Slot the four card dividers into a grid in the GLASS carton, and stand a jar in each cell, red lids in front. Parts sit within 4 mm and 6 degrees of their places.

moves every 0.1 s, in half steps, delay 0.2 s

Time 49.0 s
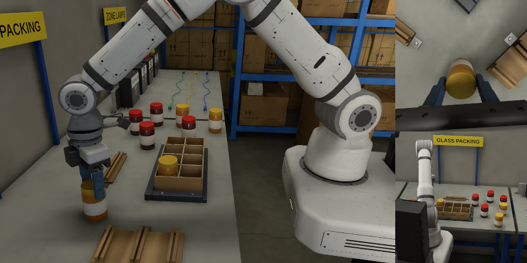C524 R442604389500600500568500427053e516489401

R515410514
R531406529
R549418550
R566438570
R578460581
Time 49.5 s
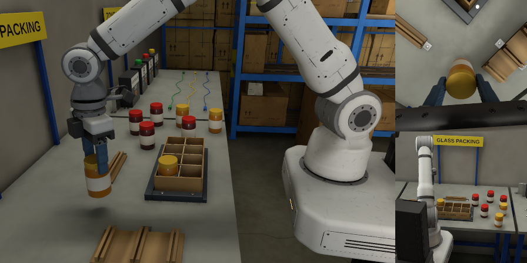C524 R448585395499600500568500427053e528478405

R582472585
R583480587502500499500
R585486588
R585490588
R582494585
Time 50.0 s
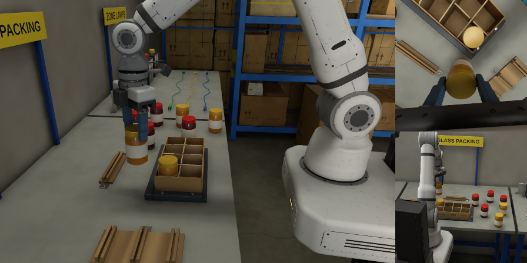C524 R468578416499600500568500427053e546467414

R570496572
R554498553
R529498530
hold
hold
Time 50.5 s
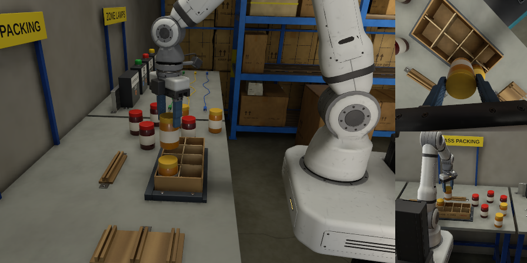C524 R484577432499600500568500427053e558462418

hold
R500518500
R500538500498500501500
R502548499
R500542500
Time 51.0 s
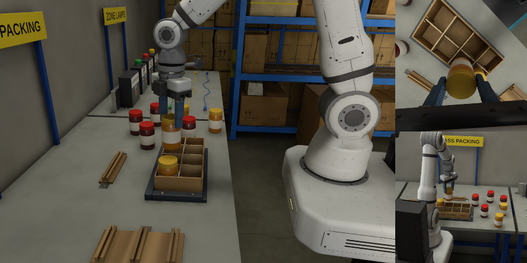C524 R484581432499600500568500427053e555463419

R502538499
R500536500
R500544500
R500552500
R500554500
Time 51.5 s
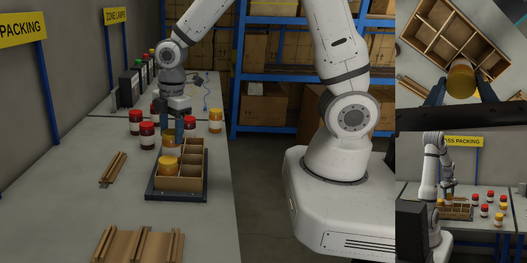C524 R484592432499600499568500427053e548466420

R500546500
R500532500
R502518499
R502506499
hold
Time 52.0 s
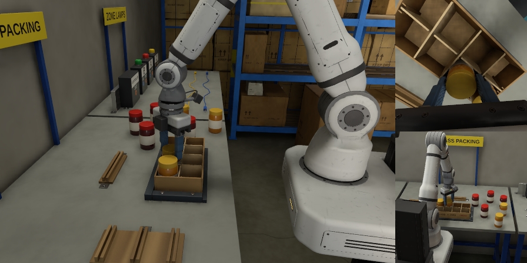C524 R484603432499600499568500427053e540470422

hold
hold
R500500500500500500510
R500500500500500500509
hold
R500500500
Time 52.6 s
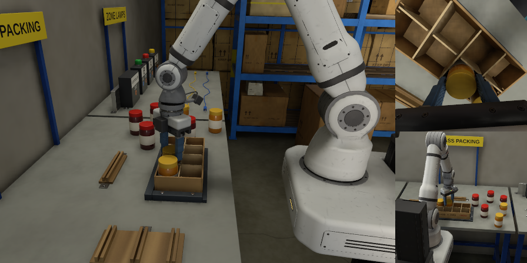C524 R484603432499600500568500427061e540470422

hold
R500480500
R500450500500500500514
R493436517
R482442540
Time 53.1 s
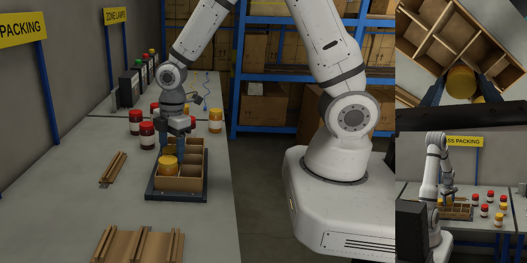C524 R483600432499600499568500427062e543468421

R464466568
R452486592
R447498604
R444500607
R444500607
